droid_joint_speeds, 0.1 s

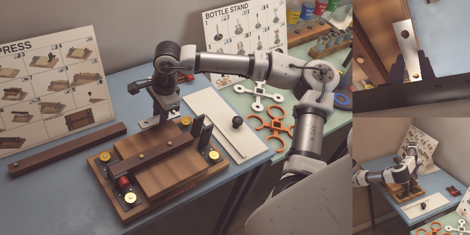R joints 54 107 -88 109 -74 86 -35, 708 20 903, 1 0 -100, 100 0 1, 27. Torso joints 556. Base. Camera 145 398 1666, 53 -41 -74, -50 -86 12

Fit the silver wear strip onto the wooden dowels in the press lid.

[0.04, 0.14, 0.28, 0.60, 0.23, -0.02, 0.52, 1.00, 0.000, 0.000, 0.000, 0.00]
